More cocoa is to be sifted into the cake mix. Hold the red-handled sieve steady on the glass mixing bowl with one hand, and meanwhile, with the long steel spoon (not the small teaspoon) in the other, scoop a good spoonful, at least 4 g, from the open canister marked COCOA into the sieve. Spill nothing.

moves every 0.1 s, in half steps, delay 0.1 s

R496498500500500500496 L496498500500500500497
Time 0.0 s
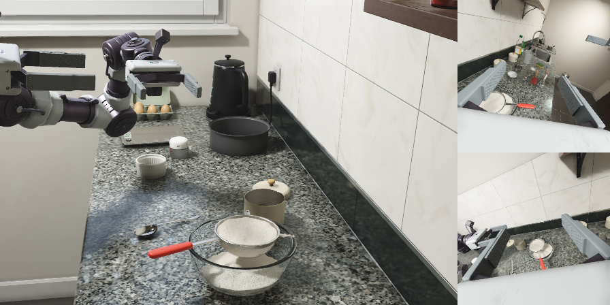C521 R447549460593510535535507407104e365570384 L472573518541511409409494459104e422613613

R498510503498500503500 L497508501503504499500
R505528508495498509490 L501522503505510499493
R511550516492496514500 L503538507509518496500
R517568522490496520490 L507554509512524496491
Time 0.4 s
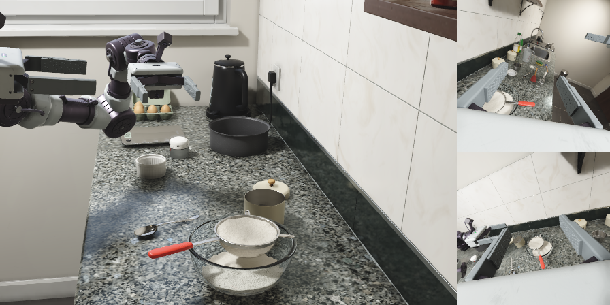C521 R448553461592514536535507407094e366570384 L473576518536513408407496463095e422614613

R521584527487496525500 L508566510515528495500
R525596529485496528487 L509572512517530494490
R524602531483494529500e534494529 L508574514517532494500
R524606531483494532488e531484530 L508576514519534495491
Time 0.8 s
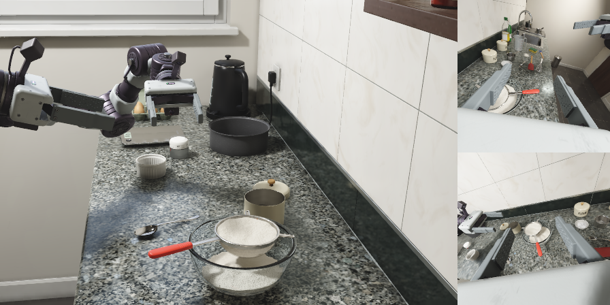C521 R453571467587534536537504407077e372570389 L475590521518522404402502482081e421614614

R523602528483494532500 L508574514520534493500
R522602529483494532489 L509574517520534493491
R522604529483494532500e546498548 L507576520517534494500
R522602529483494532491 L506576525517534494492
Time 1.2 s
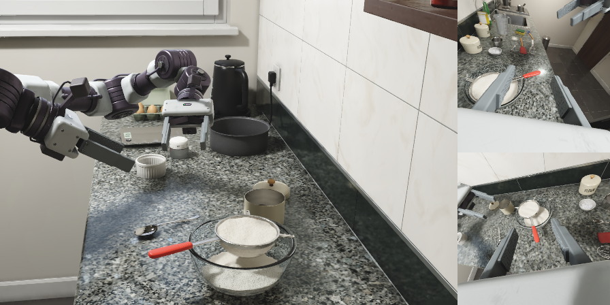C521 R459593473575557535541502409061e379569396 L477606524495534406401507508067e425603615

R520600528483494529500e543490556 L502574527520532493500
R519600527483494529494e543488561 L500576531520532493493
R520598526483494529500 L496576537520534493500
R520598526484494530497 L495578544519534492494
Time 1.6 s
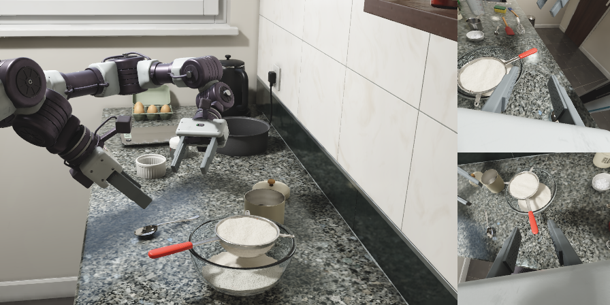C521 R464614479559575529544500410050e388567407 L479622530475546415405508532056e433586612

R516588524486496527500 L492574549519532492500
R514572520487496522500 L487572553517532494500
R509556517490496517500 L481566559517530494497
R506544513492498514500 L476570572519532492500
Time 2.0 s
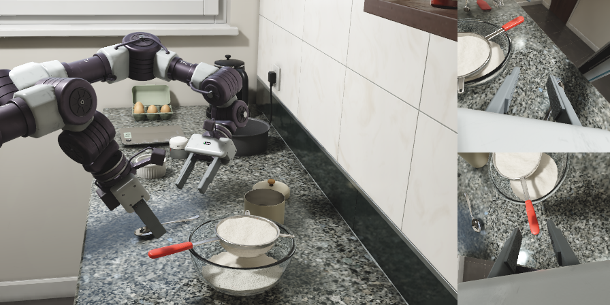C521 R469632484543587523548500412048e397570421 L478638540459557429416507554049e443571601

R502530508494500510500 L472568579519532492497
R500512504 L471564576517530494500
L475554564516524496500
R497498498 L482542550512518496500
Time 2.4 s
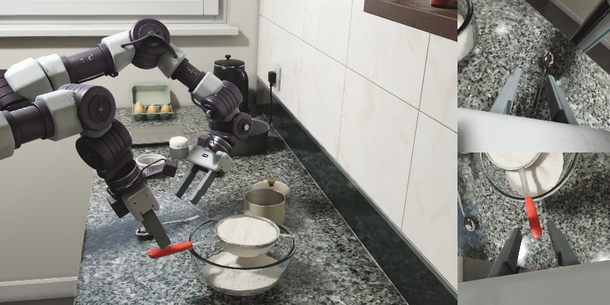C521 R470637485537591520548500412048e400571429 L473651556448566446430503571045e449561590

L487528534509512496500
L491512515504506498500
hold
L496498500
